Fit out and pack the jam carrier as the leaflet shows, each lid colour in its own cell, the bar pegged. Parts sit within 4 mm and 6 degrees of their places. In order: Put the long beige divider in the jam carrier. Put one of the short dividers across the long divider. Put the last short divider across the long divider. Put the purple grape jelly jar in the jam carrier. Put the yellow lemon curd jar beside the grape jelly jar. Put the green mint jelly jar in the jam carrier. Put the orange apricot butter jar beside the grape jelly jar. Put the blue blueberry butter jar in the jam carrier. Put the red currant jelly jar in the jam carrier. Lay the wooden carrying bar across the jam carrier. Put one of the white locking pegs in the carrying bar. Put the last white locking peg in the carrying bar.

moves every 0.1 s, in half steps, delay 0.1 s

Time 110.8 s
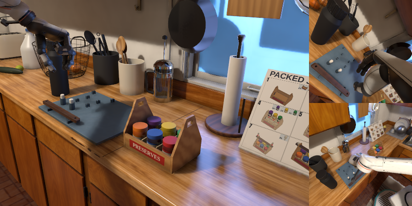C522 R404566510523595481564500577033t522538676i533593678m509592678r486557594l470555584e354490391

R420526555502506504500t499498501r500500501l500500501
R424544551502504504500i501504501r500500502
R433558545503504503500
R446576537
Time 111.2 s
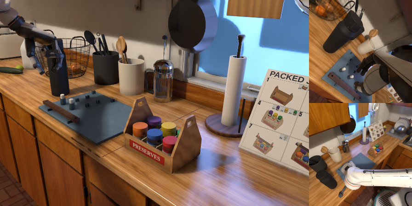C522 R387573522520596481567501574033t521539677i534594678m509593678r486557594l470556585e352493403

R458588528502502504500
R472596517
R486590508
R495572502503500501500
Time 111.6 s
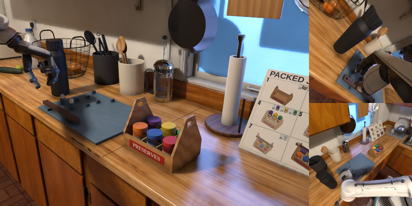C522 R379593528519596480568501573033t521539677i534594678m509593678r486557594l470556585e349498413

R499550498
R501524497
hold
hold
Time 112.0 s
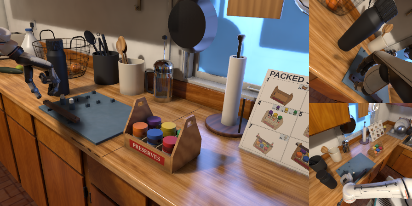C522 R378602529519596481568501573033t521539677i534594678m509593678r486557594l470556585e349500417

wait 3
R501498497
R503498497
hold
hold
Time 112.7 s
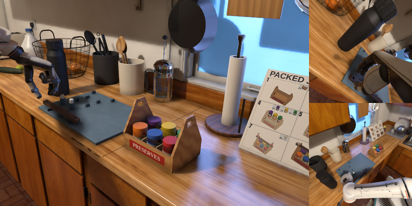C522 R378602529519596481568501573033t521539677i534594678m509593678r486557594l470556585e349500416

hold
R501520497
R504540498
R504548498
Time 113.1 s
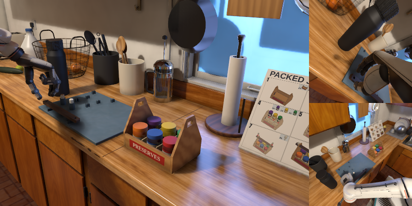C522 R379605528519596481568501573033t521539677i534594678m509593678r486557594l470556585e349500417

R501536497
R500520496
R499504498
hold
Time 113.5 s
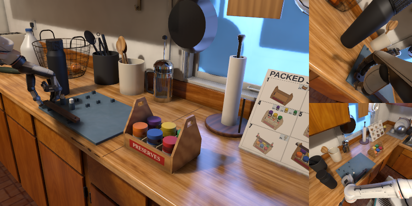C522 R379612528519596481568501573033t521539677i534594678m509593678r486557594l470556585e349502420

hold
Rt500505500i500498500m500498500
R501500497t500507500i500495500m500495500
Rt500507500
Rt500506500i500495500m500495500
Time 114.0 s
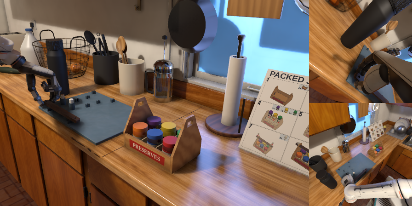C522 R379612529519596481568501573025t521544677i534590678m509590678r486557594l470556585e349502420

Rt500502500i500495500m500495500
Ri499500500m500499500
Rt501516495i499494498m500494497r500500498l500500498
R499496498t503531489i498488496m499488494r500500496l501500496
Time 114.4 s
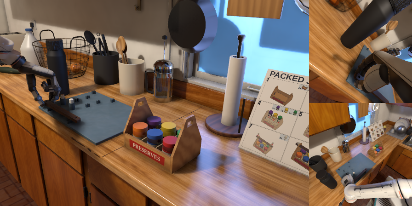C522 R379612529519596481568501573022t521545677i534588678m509588678r486557594l470556585e349502420

R499472498t505540483i497482493m499482491r500500496
R501444497i497482493r500500496l501501496
R509418496i497481493m499481491r500500496l501501496
R523406492497500499500r500500496
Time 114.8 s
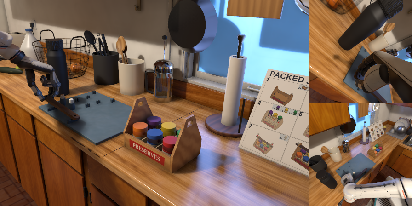C522 R379604528519597482568501573017t521549676i533588678m509588678r486557589l470556580e349500418

R544408487r500501496l500501497
R565424480r500501496l500501497
R585448475499500498500
R598470474499502498500t504537485r499501496l500501497
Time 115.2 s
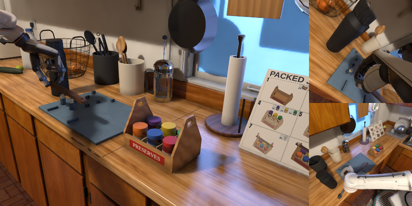C522 R390587525519596481568501573017t521549676i534588678m509588678r486557584l470558575e352497411

R602488474
R603494472498502496500
R603496472r500502499l500501499
R602496472
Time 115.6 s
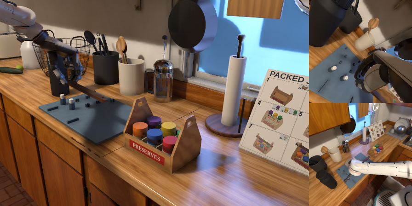C522 R412584520519596480569501572017t521549676i534587678m509588678r486558581l469559573e357495407

R599498471
R591498473500502496500r499502499
R570498480
R546498486
